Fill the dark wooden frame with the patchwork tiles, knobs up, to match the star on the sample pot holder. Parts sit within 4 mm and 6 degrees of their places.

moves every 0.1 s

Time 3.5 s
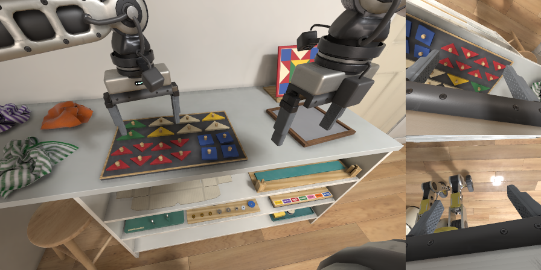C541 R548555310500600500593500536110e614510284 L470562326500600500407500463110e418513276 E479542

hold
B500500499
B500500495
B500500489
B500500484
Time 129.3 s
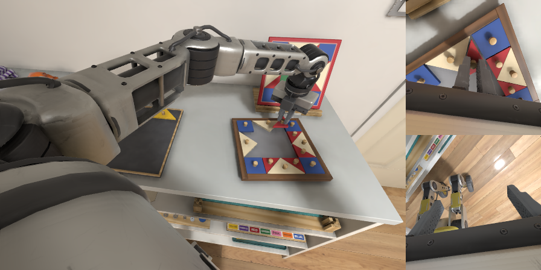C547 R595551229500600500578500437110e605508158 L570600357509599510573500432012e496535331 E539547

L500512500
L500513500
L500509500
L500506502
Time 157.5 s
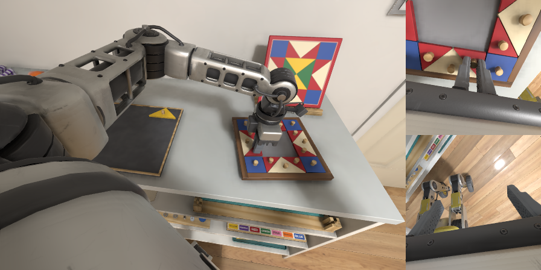C547 R595550229500600500578500437110e604507158 L541604329500600500494500400012e471537340 E539547

L498504499
hold
L500501500
L500501500
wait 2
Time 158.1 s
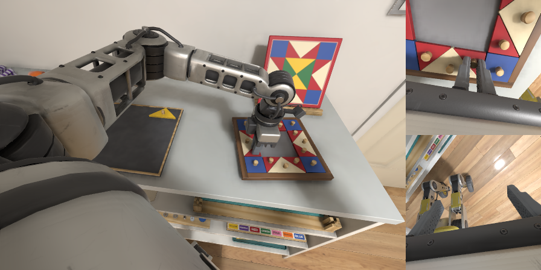C547 R595550229500600500578500437110e604507158 L541605329500600500494500400012e471537340 E539547

L500501500500500500517
hold
hold
hold
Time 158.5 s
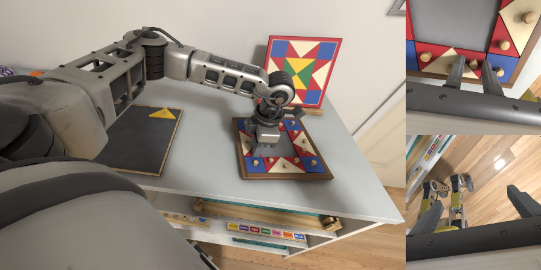C547 R595550229500600500578500437110e604507158 L541606329500600500494500400029e471537340 E539547

L499494501
L497483502e494487502
L486479508500499500500e484486503
L471481518
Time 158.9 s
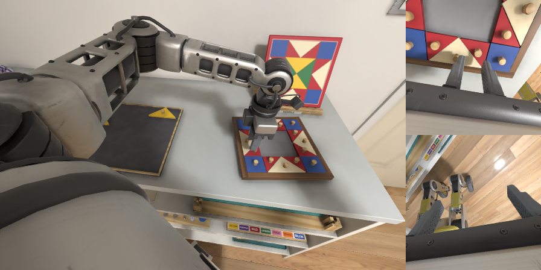C547 R595549229500600500578500437110e604507158 L536599332500600500495500400029e467534341 E539547

L460487524500498500500
L456494526500498500500
L456497527500498500500
L456499527500498501500
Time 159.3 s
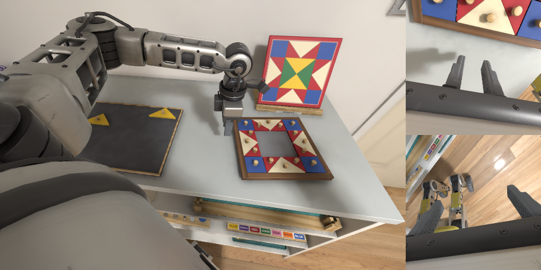C547 R595550229500600500578500437110e604507158 L517596343501600500498500400029e447532340 E539547

L456500526500498501500
L456500526500498500500
L456500527500498500500
L455500527500498501500
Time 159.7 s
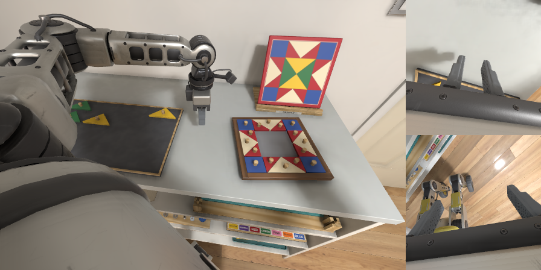C547 R595550229500600500578500437110e604507158 L497596355500600500501500400029e430532335 E539547

L455500526500498501500e470496487
L456500526500498500500
L456501527500498500500
L456502526500498501500
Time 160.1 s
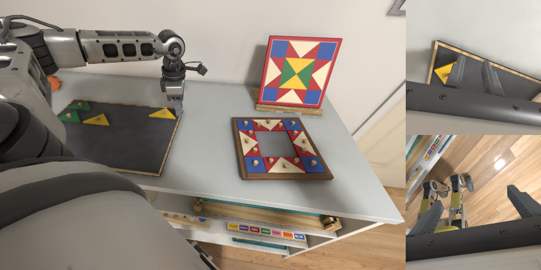C547 R595550229500600500578500437110e604507158 L479596366500600500503500400029e418531329 E539547

L459504525500498501500
L463506522500498500500
L472508517
L483509510
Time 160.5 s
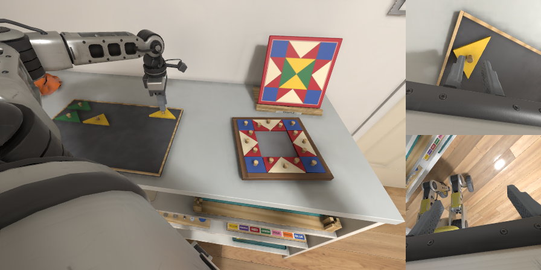C547 R595550229500600500578500437110e604507158 L462599376500600499506499400029e413532325 E539547

L492508505
hold
hold
L500500500
hold
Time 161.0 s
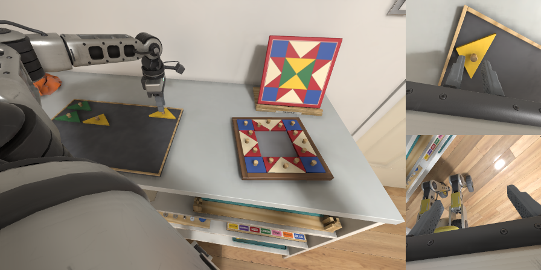C547 R595550229500600500578500437110e604507158 L461601376500600500506500400029e412532325 E539547

L500503500
L500509499
L500512499
L500511500
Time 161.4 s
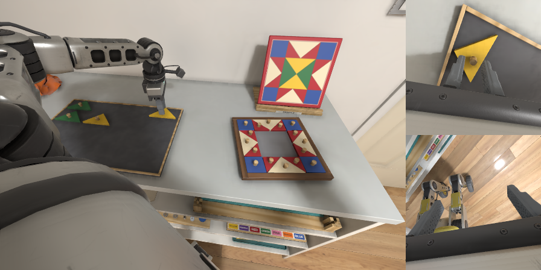C547 R595550229500600500578500437110e604507158 L461604376500600500506500400029e413533325 E539547

L500508500
L500505500
hold
hold
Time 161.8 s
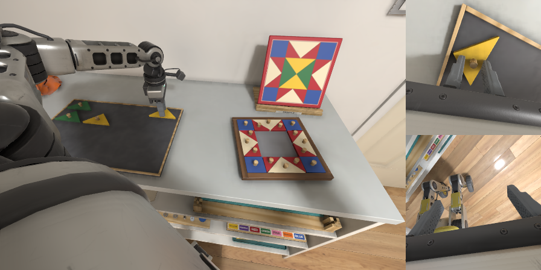C547 R595550229500600500578500437110e604507158 L461606376500600500506500400029e413533326 E539547

L500500500500499500471
hold
hold
hold
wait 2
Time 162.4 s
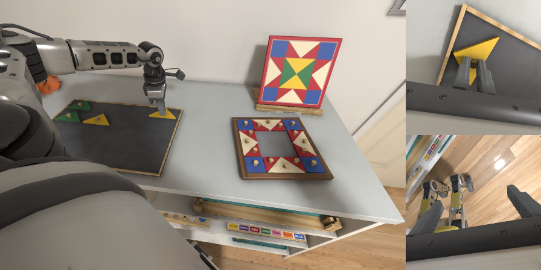C547 R595550229500600500578500437110e604507158 L461606376500600500507500400012e413533326 E539547

L502488499
L507476497
L522475490
L538480482500499500500
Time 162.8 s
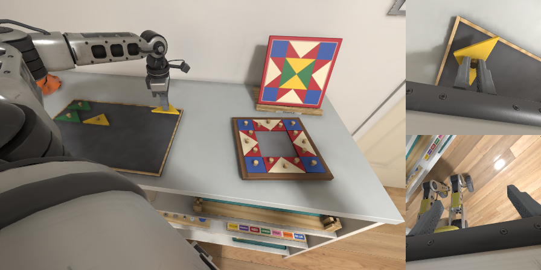C547 R595550229500600500578500437110e604507158 L468597373500600500507500400012e413532326 E539547

L546487478500498500500e517496513
L548494477500498500500e523496516
L549498477500498500500e527498516
L549500477500498500500e530499517
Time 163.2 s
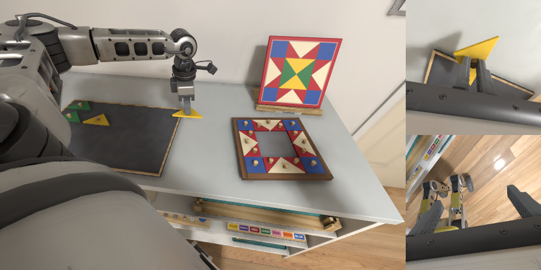C547 R595550229500600500578500437110e604507158 L490595363500600500510500401012e423531332 E539547

L549500476500498500500
L549500476500498499500
L549500476499498499500
L549500477499498500500
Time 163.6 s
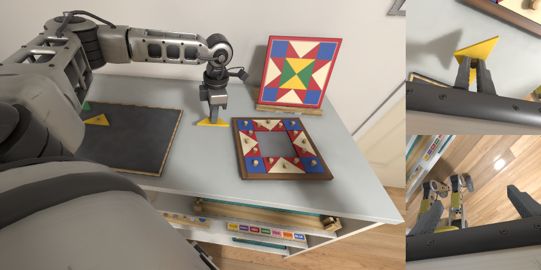C547 R595550229500600500578500437110e604507158 L511595352500600500514500401012e439531338 E539547

L549500477500498500500
L549500477501498499500e544498506
L549500477500498499500
L549500477500498500500
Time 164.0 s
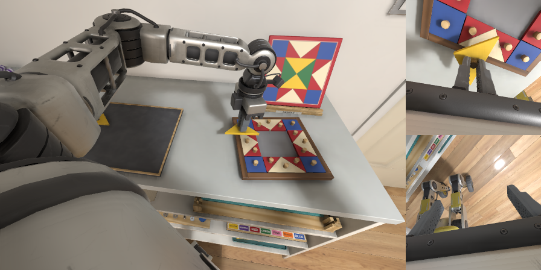C547 R595549229500600500578500437110e604507158 L533595342500600500517500401012e459531341 E539547

L548501477500498500500
L548502477
L544503479500499499500
L538505482500498499500
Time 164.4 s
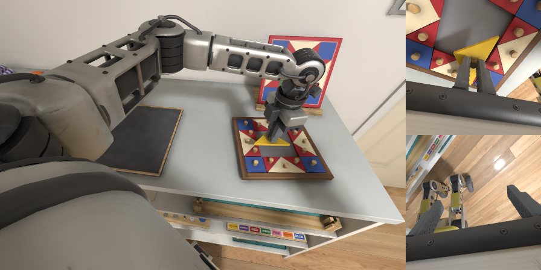C547 R595549229500600500578500437110e604507158 L552596333499600500519500402012e481533338 E539547

L526508487
L515509492
L507505497
L502501500
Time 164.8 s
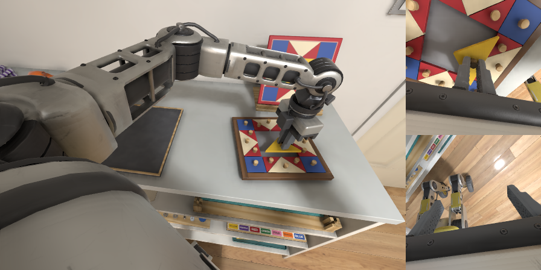C547 R595550229500600500578500437110e604507158 L560599329500600500520500402012e489535335 E539547

hold
hold
L499506500
L500512499
L500513499
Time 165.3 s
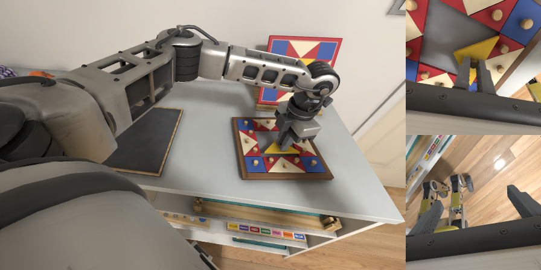C547 R595550229500600500578500437110e604507158 L560601329500600500520500402012e489536335 E539547

L500510500
L500507499
L500505498
L500503498
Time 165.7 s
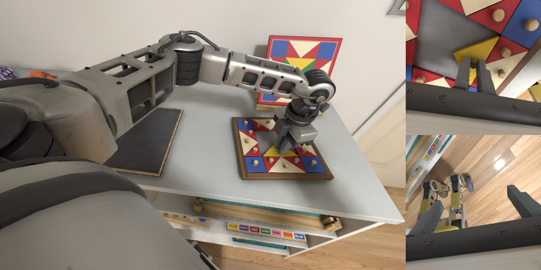C547 R595550229500600500578500437110e604507158 L560605329500600500520500402012e489538334 E539547

L500502499
hold
L500501500
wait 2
L500501500500500500517
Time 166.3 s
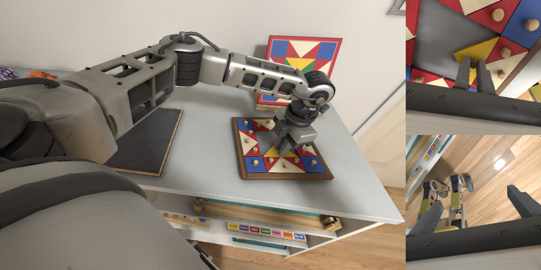C547 R595550229500600500578500437110e604507158 L560605329500600500520500402012e489538334 E539547

hold
hold
hold
L499494501
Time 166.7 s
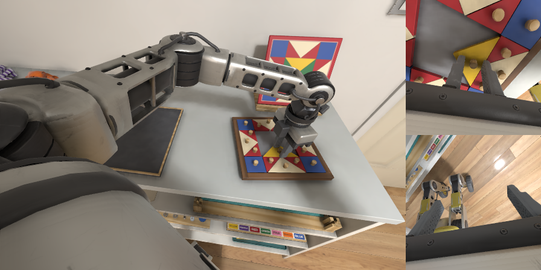C547 R595550229500600500578500437110e604507158 L560605329500600500520500402029e489538334 E539547

L496483501
L482478504
L461481510
L446487513500499500500
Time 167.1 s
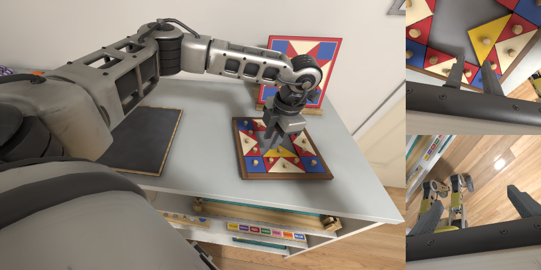C547 R595550229500600500578500437110e604507158 L548597332500600500520500402029e480534338 E539547

L440493514
L439497514e440493506
L439500514
L439500514
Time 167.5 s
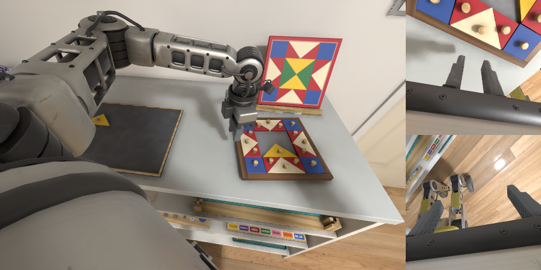C547 R595550229500600500578500437110e604507158 L521596338501600500521500402029e453532341 E539547

L439501514
L439500514
L439500513500499501500
L439500513
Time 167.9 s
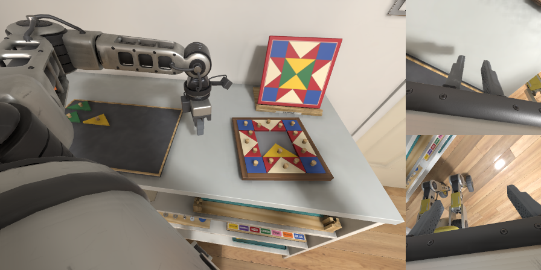C547 R595550229500600500578500437110e604507158 L494596343500600500522500402029e426532333 E539547

L439500514
L440500514
L440500514
L439500514
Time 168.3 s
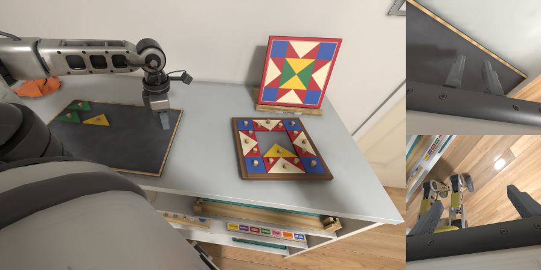C547 R595550229500600500578500437110e604507158 L466596350500600500522500402029e405532318 E539547

L439500514
Re500500501 L440500514500499501500e476503466
L440500514
L440500514
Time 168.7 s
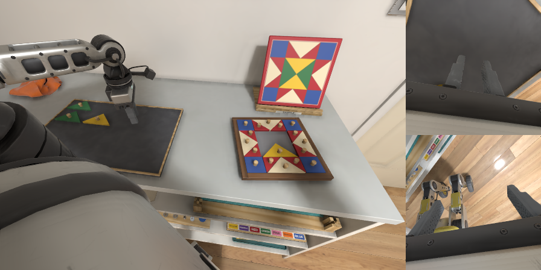C547 R595550229500600500578500437110e604507158 L439596356500600500523500403029e394532303 E539547

L439500513
L440500514e492501482
L440500514e495503488
L440500514500499500500e497502493
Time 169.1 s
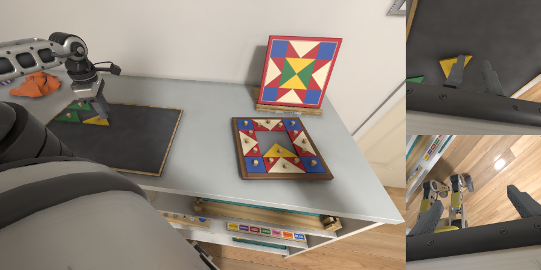C547 R595550229500600500578500437110e604507158 L412596362500600500523500403029e389532294 E539547

L440500514e499500498
L440501514e501499502
L440501514e504501510
L444503513500500501500e506501515
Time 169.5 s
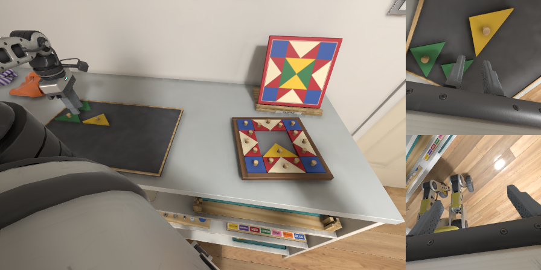C547 R595550229500600500578500437110e604507158 L385596368501600500524500403029e390532295 E539547

L453506512e509500519
L466508509e509501519
L480510506e507501514
L491508504e505502506
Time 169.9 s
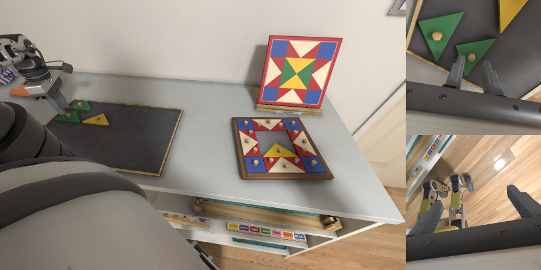C547 R595549229500600500578500437110e604507158 L372600371500600500524500403029e393533303 E539547

L497503502
hold
hold
hold
L501507500
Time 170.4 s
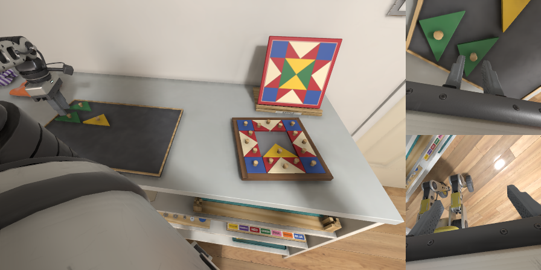C547 R595550229500600500578500437110e604507158 L372601371500600500524500403029e394534303 E539547

L501513501
L501513501
L500510500
L500506500
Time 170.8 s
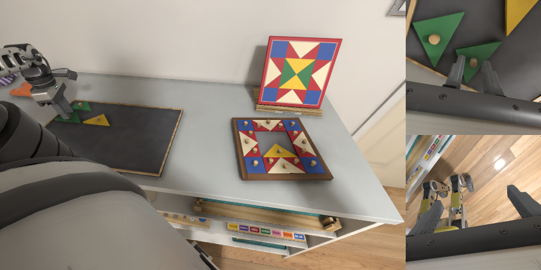C547 R595550229500600500578500437110e604507158 L372606371500600500524500403029e395534305 E539547

L500503500
hold
hold
L500500500500500500471
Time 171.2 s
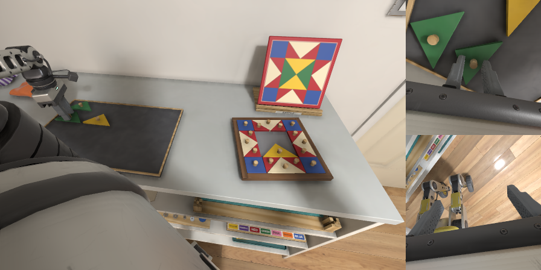C547 R595550229500600500578500437110e604507158 L372607371500600500524500403029e395534305 E539547

hold
hold
hold
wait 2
L502488500
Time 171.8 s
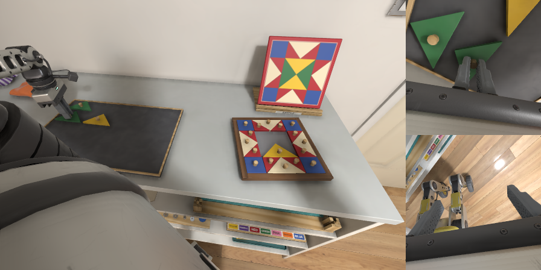C547 R595550229500600500578500437110e604507158 L372607371500600500524500403012e395534305 E539547

L508476499500498500500
L528475495500493500500
L548479492500488500500
L559486490500485500500e492501484
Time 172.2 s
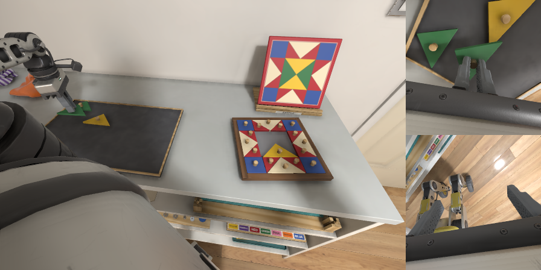C547 R595550229500600500578500437110e604507158 L384597369500600500533501406012e391532298 E539547

L563494489500484500500
L564499489500484499500
L565500489499484499500
L566501490499484499500
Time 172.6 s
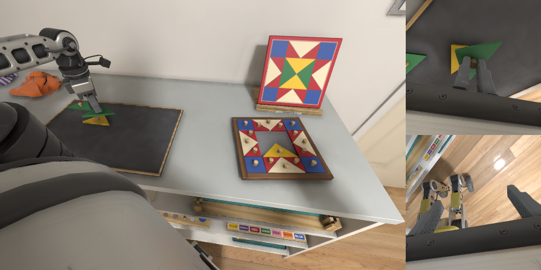C547 R595550229500600500578500437110e604507158 L412594365499600500555501417012e390531296 E539547

L565501489500484499500e508502514
L564501489500484499500
L564500489500484499500
L565500489500484499500
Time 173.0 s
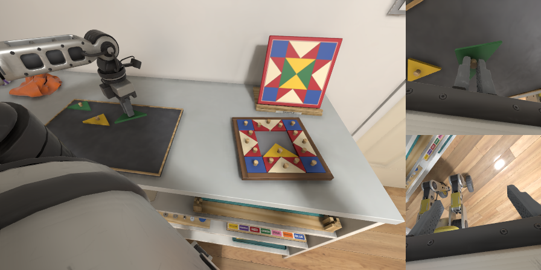C547 R595550229500600500578500437110e604507158 L440595360499600501574501432012e395531305 E539547

L564501490500484499500
L563501490499484500500
L564500489500484500500
L564500489500483499500
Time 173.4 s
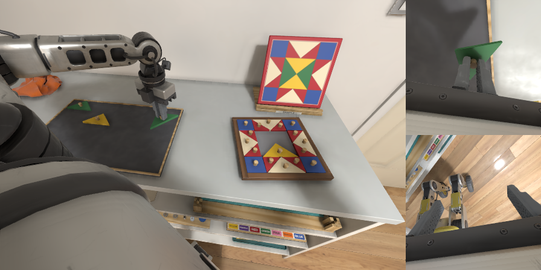C547 R595550229500600500578500437110e604507158 L465595356499600500586501449012e407531320 E539547

Re500500499 L563500489500483499500e542497534
L563500490500484499500
L563499490500484500500
L563500489500484500500
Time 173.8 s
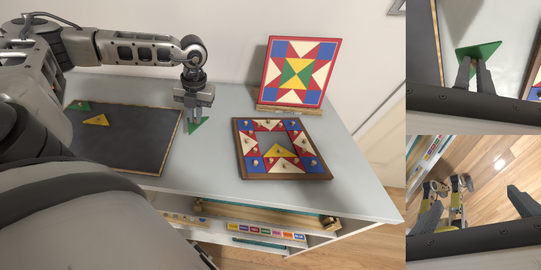C547 R595550229500600500578500437110e604507158 L497595351499600500597501475012e428531335 E539547

L564500490501484499500
L563500489500484499500
L563500489500484499500e560498509
L564500490500484499500
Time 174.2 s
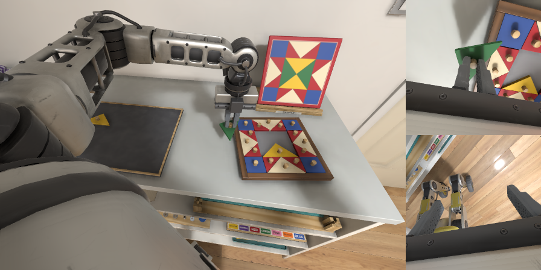C547 R595550229500600500578500437110e604507158 L522595346500600500600500497012e455531341 E539547

L564500490501484500500
L563501489500484500500
L562502489500485499500
L555504491501487499500
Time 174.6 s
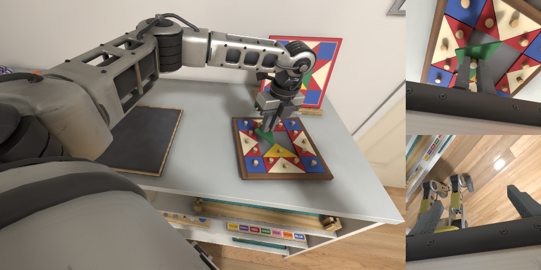C547 R595550229500600500578500437110e604507158 L554595341499600499597501524012e483532337 E539547

L545506493501489499500
L530508496501492499500
L517509498500495500500
L507505500500498500500
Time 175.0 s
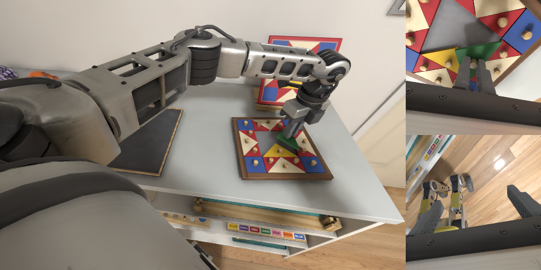C547 R595550229500600500578500437110e604507158 L569598339500600500593501537012e498535330 E539547

hold
L499500501
hold
hold
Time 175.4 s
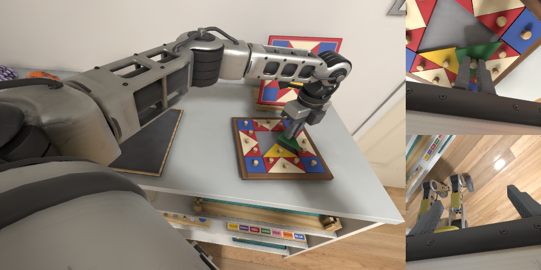C547 R595550229500600500578500437110e604507158 L569599339500600500593500537012e498535330 E539547

hold
L500506499
L501512499
L501513499
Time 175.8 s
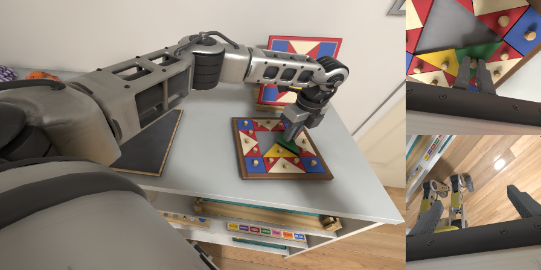C547 R595550229500600500578500437110e604507158 L569602338500600500593500537012e499537329 E539547

L500509500
L501507500
L502505500
L501503499
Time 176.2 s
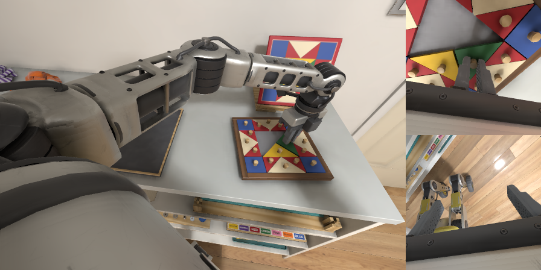C547 R595550229500600500578500437110e604507158 L570605338500600500593500537012e499538328 E539547

L500502500
hold
L500501500
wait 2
L500501500500500500517
hold
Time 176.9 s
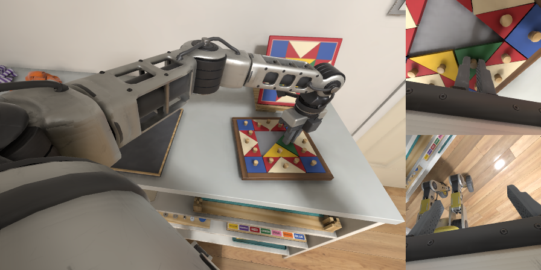C547 R595550229500600500578500437110e604507158 L570605338500600500593500537012e499539329 E539547

hold
hold
L498494500
L495483501
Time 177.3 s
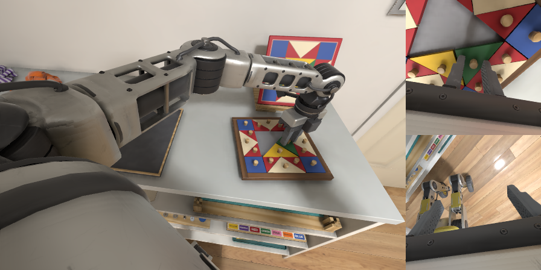C547 R595550229500600500578500437110e604507158 L570605338500600500593500537029e499538329 E539547

L481477504
L459481507
L442488511
L437494511
